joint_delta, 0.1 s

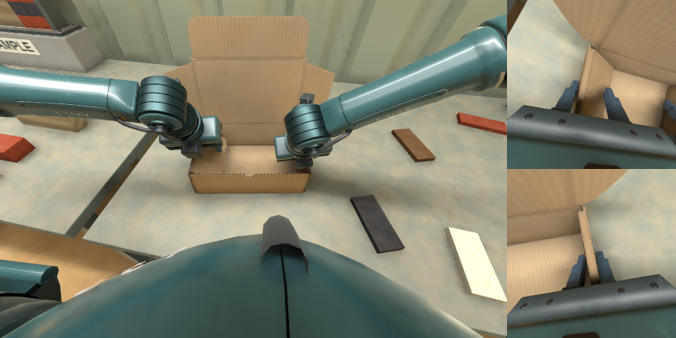R joints 113 15 -126 114 -114 66 -84, 469 -71 874, 53 -11 -84, 11 -98 19, 21. L joints 98 49 -103 129 -118 76 -86, 438 158 906, 47 -2 -88, 13 -99 9, 48. Torso joints 334. Base. Head 6 51. Camera 102 8 1257, 63 7 -78, 11 -99 0

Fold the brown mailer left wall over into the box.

R486490484497465502525497 L504427464479456589515490 T499 E500500
